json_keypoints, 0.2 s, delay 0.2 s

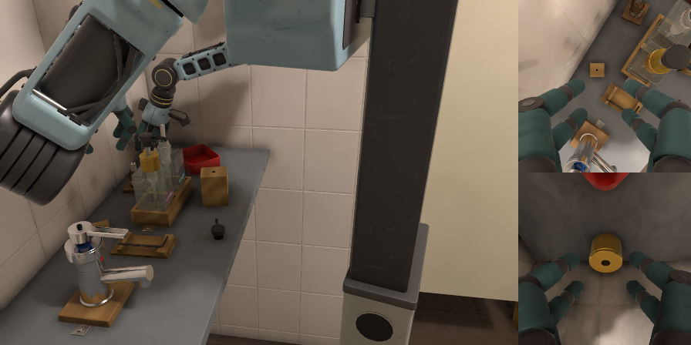R 590 -293 873, 38 4 -92, -20 98 -4, 50, tips 19 -33 131, 19 33 131, -19 33 131, -19 -33 131. L 427 41 1048, 30 -16 -94, -68 -73 -9, 39, tips 19 28 131, 19 -28 131, -19 -28 131, -19 28 131. Base. Camera -150 623 1376, 36 -81 -47, -92 -39 -2
{"right": {"points": [544.7, -297.9, 983.5, 597.4, -327.4, 874.0, 583.2, -258.7, 871.2], "thumb": [18.6, -33.3, 130.8], "index": [18.6, 33.2, 131.4], "middle": [-18.6, 33.3, 131.0], "ring": [-18.6, -33.3, 131.5]}, "left": {"points": [391.4, 60.0, 1160.9, 406.5, 19.3, 1045.1, 447.1, 62.4, 1050.6], "thumb": [18.6, 27.7, 131.1], "index": [18.6, -28.0, 131.3], "middle": [-18.6, -27.8, 131.2], "ring": [-18.6, 27.8, 131.0]}, "base": [0.0, 0.0, 0.000]}

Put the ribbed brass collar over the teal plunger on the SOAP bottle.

{"right": {"points": [542.3, -297.0, 960.6, 593.4, -319.1, 850.8, 582.5, -265.9, 848.5], "thumb": [18.6, -24.1, 129.9], "index": [18.6, 21.8, 129.5], "middle": [-18.6, 22.0, 129.6], "ring": [-18.6, -21.8, 129.5]}, "left": {"points": [391.8, 60.1, 1160.7, 406.9, 19.2, 1044.9, 447.7, 62.6, 1050.4], "thumb": [18.6, 27.8, 131.1], "index": [18.6, -28.2, 131.2], "middle": [-18.6, -28.1, 131.4], "ring": [-18.6, 28.0, 131.0]}, "base": [-0.1, 0.0, 0.000]}
